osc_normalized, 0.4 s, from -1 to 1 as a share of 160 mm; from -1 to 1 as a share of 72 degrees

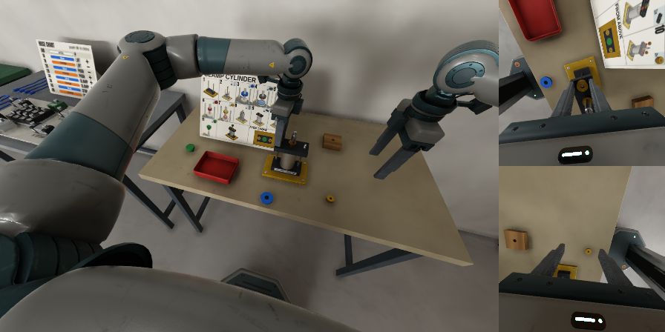R 539 -257 200, 0 0 -100, -100 1 0, 82. L 602 38 166, 0 0 -100, 99 -16 0, 36. Base. Head 16 51. Camera 129 19 584, 60 17 -78, 27 -96 0

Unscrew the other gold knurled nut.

[0.000, 0.000, 0.000, 0.000, 0.000, 0.000, -0.29, 0.002, -0.001, -0.004, -0.001, 0.001, -0.627, 0.44, 0.000, 0.000, 0.000, 0.000, 0.000]
